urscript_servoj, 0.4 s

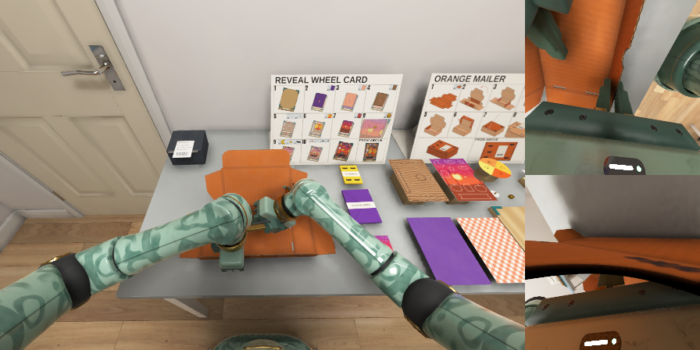R joints 30 13 -43 88 81 -82 59, 428 32 15, -1 68 -73, 2 -73 -68, 0. L joints 40 22 -67 114 88 -131 34, 333 64 35, 0 0 -100, -100 -3 0, 9. Torso joints 311. Base. Head 0 51. Camera 151 -1 592, 63 0 -78, 0 -100 0
servoj([0.5277, 0.2231, -0.7506, 1.5429, 1.4174, -1.4291, 1.0306]) # right
rq_move(255) # right
servoj([0.7060, 0.3853, -1.1713, 1.9979, 1.5315, -2.2934, 0.5983]) # left
rq_move(234) # left
set_torso([0.311])
set_base([0.000, 0.000, 0.0000])
set_head([0.0009, 0.8891])

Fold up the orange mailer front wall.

servoj([0.5272, 0.2147, -0.7577, 1.5216, 1.4081, -1.4278, 1.0229]) # right
rq_move(243) # right
servoj([0.6743, 0.3752, -1.1610, 1.9405, 1.4455, -2.2267, 0.5094]) # left
set_base([0.000, 0.000, 0.0001])
